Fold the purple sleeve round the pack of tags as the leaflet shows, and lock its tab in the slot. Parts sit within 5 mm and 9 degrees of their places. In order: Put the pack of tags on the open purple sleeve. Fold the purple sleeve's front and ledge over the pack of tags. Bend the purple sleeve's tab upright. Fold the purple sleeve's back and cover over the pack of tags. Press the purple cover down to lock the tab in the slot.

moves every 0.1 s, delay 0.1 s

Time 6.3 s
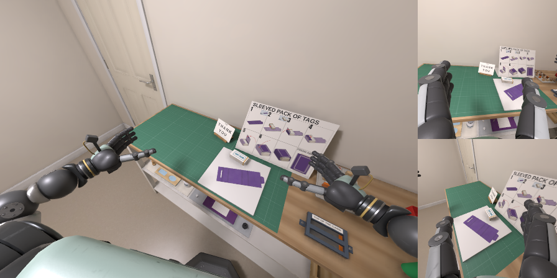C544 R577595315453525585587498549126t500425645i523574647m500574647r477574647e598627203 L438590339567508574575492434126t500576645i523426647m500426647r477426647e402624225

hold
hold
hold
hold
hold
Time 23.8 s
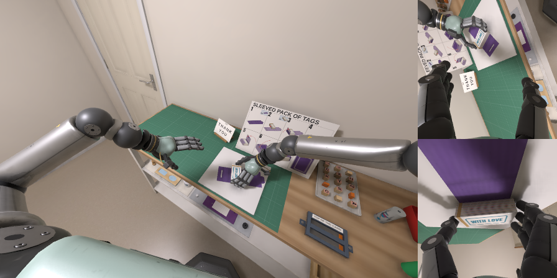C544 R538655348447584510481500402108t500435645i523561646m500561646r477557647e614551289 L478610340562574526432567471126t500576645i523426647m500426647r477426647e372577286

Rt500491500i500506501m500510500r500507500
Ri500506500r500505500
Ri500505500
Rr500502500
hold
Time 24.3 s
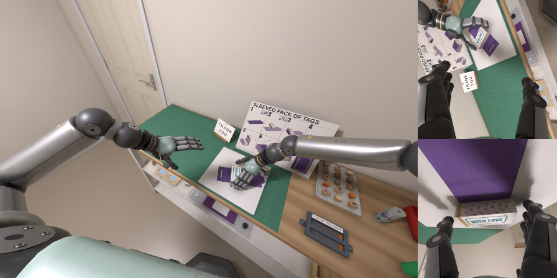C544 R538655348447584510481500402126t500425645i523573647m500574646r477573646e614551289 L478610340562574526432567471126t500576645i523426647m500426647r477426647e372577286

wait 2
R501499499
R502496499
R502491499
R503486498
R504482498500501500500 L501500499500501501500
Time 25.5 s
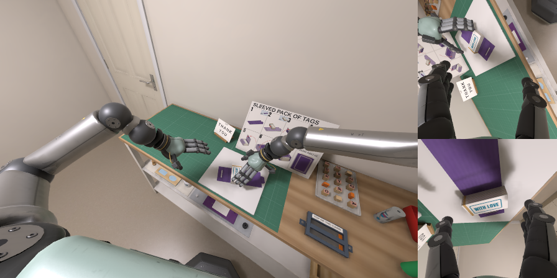C544 R542645348452587513462493408126t500424645i523574647m500574646r477574646e618544286 L486616341555582518421557479126t500576645i523426647m500426647r477426647e384579301

R516497495489524496500 L540529505498518520500e563470553
R516500493489524496500 L535534504498518520500e566469544
R517501493489524496500 L529541503498518521500e571475535
R517501494489525498500 L521539503499515517500e561483523
R518501495488525501500 L514530501500508510500e538491511
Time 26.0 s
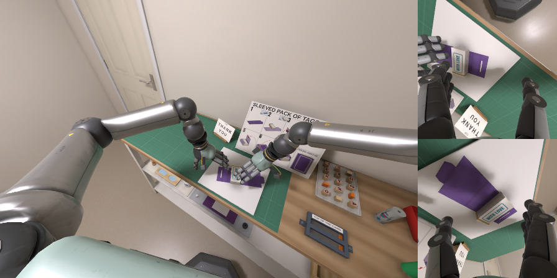C544 R550644345465593513425481437126t500424645i523574647m500574646r477574646e619542284 L505636344523597500403523508126t500576645i523426647m500426647r477426647e418566327

R517502494488525503500 L507519500500503504500e520494505
R516502494488526504500 Le506499501
R517501494488526504500
R518501494488525504500 L499500498
R516502495490522504500
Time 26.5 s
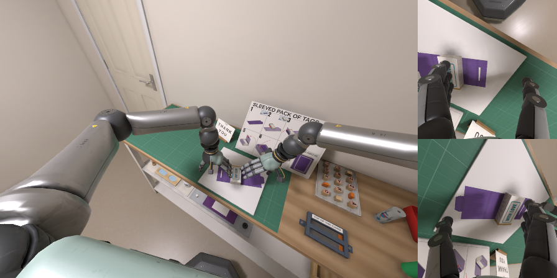C544 R560645342465593508407467486126t500424645i523574647m500574646r477574646e624546279 L508645344513599498402513516126t500576645i523426647m500426647r477426647e429564330

R511501497493516503500 L500499499
R506500498495510501500
hold
R499499499
hold
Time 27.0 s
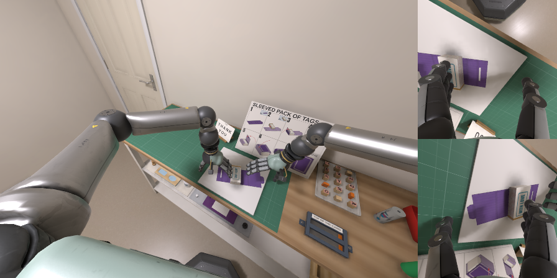C544 R566646341463593506408463515126t500424645i523574647m500574646r477574646e626548276 L508645344513599498402513516126t500576645i523426647m500426647r477426647e429564330

hold
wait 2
R498499499
L498499499
hold
hold
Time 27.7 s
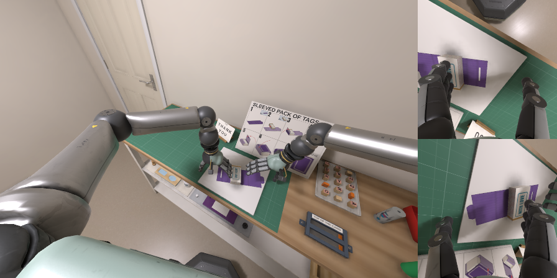C544 R566646341463593506408463515126t500424645i523574647m500574646r477574646e626548276 L508645344513599498402514516126t500576645i523426647m500426647r477426647e429564330

hold
Rt500506503i500497501m500496502r500497502
Rt500535510i500483506m500481507r500482507
Rt500568508i500460510m500458510r500458510
Rt500594493i500448508m500447508r500447508
Rt500588479i500452503m500452503r500451503
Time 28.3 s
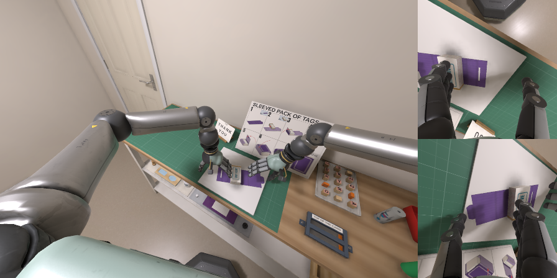C544 R566646341463593506408463515070t500461655i523552654m500550655r477550655e626548276 L508645344513599498402514516126t500576645i523426647m500426647r477426647e428564330

Ri500471500
Rt500533482m500485499r500485499
Rt500513492i500494499m500490498r500494498
Rt500505495i500492492m500477491r500491492
Rt500493500i500492476m500476474r500494475
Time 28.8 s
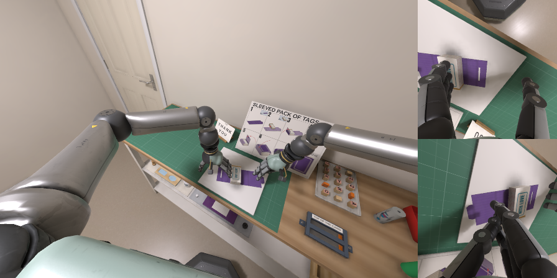C544 R566646341463593506408463515000t500519644i523513656m500530658r477510655e626548276 L508645344513599498402514516126t500576645i523426647m500426647r477426647e428564330

Rt500483501i500498459m500479458r500498460
Rt500482500i500505464m500487456r500508462
Rt500481503m500486465r500511476
Rt500492500i500504489r500508491
Rt500495500i500503495m500501495r500504497
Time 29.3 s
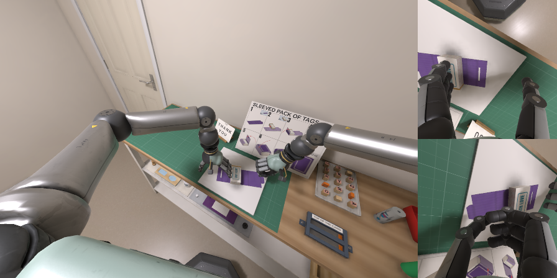C544 R566646341463593506408463515000t500501645i523509612m500512612r477508610e626548276 L508645344513599498402514516126t500576645i523426647m500426647r477426647e428564330

Rt500499499m500500497
Ri500502499 Lt500494503i500503502m500503502r500503502
Lt500466510i500516506m500516506r500516506
Rt500500501 Lt500432508i500538510m500538510r500538510
Rm500499500 Lt500406492i500551508m500551508r500551508
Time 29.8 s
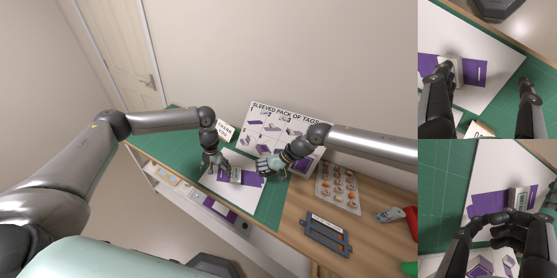C544 R566646341463593506408463515000t500499644i523511608m500512609r477511608e626548276 L508645344513599498402514516111t500562651i523434650m500434650r477434650e428564330

Rt500501501 Lt500412479i500548504m500548504r500548504
Li500531500m500531500r500531500
Li500515499m500515499r500515499
Lt500486491i500507499m500510499r500507499
Lt500493494i500513491m500521491r500513491
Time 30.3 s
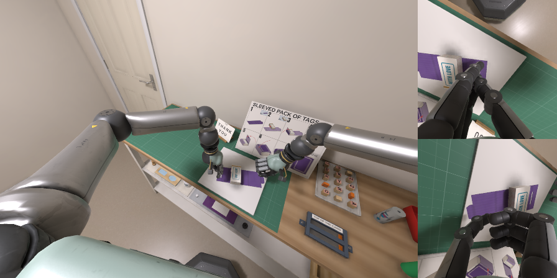C544 R566646341463593506408463515000t500500645i523511608m500512609r477511608e626548276 L508645344513599498402514516000t500480644i523485656m500470658r477485656e428564330

Lt500508500i500508475m500523475r500508475
Lt500516500i500504459m500522458r500504459
Lt500517500i500495463m500514456r500495463
Li500491479m500517464r500491479
Lt500507499m500506482
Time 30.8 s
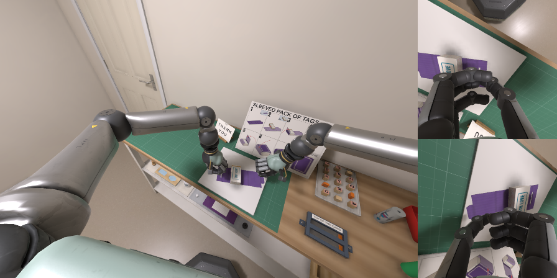C544 R566646341463593506408463515000t500500645i523511608m500512609r477511608e626548276 L508645344513599498402514516000t500493643i523496615m500486621r477496615e428564330

Lt500507501i500495497m500499497r500495497
Lt500505501i500497497m500499497r500497497
Li500498497r500498497
Lt500501501
Lt500500501m500501499
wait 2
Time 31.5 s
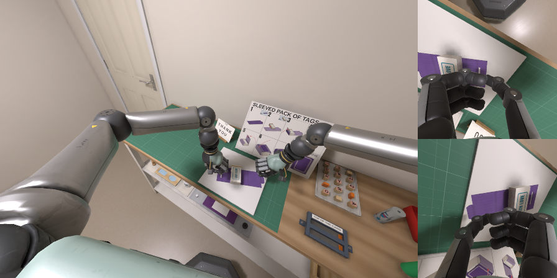C544 R566646341463593506408463515000t500500645i523511608m500512609r477511608e626548276 L508645344513599498402514516000t500501644i523489608m500488609r477489608e428564330

R499506499 L499505499t500499501e500500500
R499513499 L499510499e500499500
R499520499 L498515499e503498501
R499523499 L498518499500501500500e503497501
R499520498 L499520498e504498501
